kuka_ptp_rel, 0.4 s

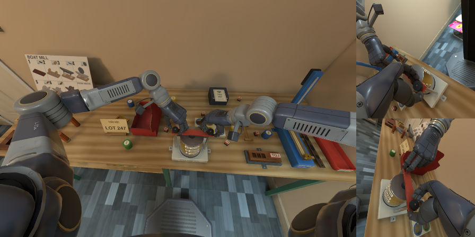R joints 54 95 -109 112 87 -34 2, 428 -112 208, 0 0 -100, 55 83 -1, 34, tips 15 22 124, 24 71 126, 6 72 125, -10 41 62, -22 39 57. L joints 33 80 -92 85 114 -71 -68, 430 44 209, 0 1 -100, 40 92 1, 34, tips 16 -23 124, 24 -72 125, 6 -71 125, -10 -41 63, -21 -40 56. Torso joints 639. Base. Camera 108 6 712, 60 5 -80, 8 -100 0

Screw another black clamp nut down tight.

R: PTP_REL {A1 -2.78, A2 -8.37, A3 7.58, A4 -12.99, A5 23.58, A6 -19.11, A7 -47.95}
R: GRIP(34.2)
R: SET_index({index_x 0.0, index_y -1.1, index_z 0.0})
R: SET_ring({ring_x 0.5, ring_y 0.0, ring_z 2.9})
R: SET_little({little_x -0.3, little_y -0.3, little_z 1.3})
L: PTP_REL {A1 7.50, A2 4.53, A3 -6.57, A4 13.83, A5 -11.58, A6 20.38, A7 33.95}
L: GRIP(33.0)
L: SET_index({index_x 0.9, index_y 0.5, index_z 0.2})
L: SET_ring({ring_x 0.0, ring_y 0.4, ring_z 1.8})
L: SET_little({little_x -0.4, little_y 0.0, little_z 1.2})
